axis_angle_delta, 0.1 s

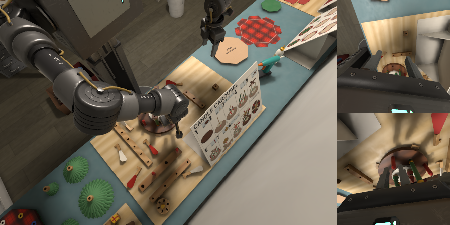R 483 -90 112, -24 9 -97, -38 -92 0, 26. L 449 240 280, 0 0 -100, 89 -45 0, 66. Base. Camera 712 -303 877, -31 28 -91, 77 63 -7

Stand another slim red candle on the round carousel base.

right position: 0.7 -0.8 4.0; rotation: -0.47 -0.13 -0.87 4.6
left position: 0.0 0.0 0.0
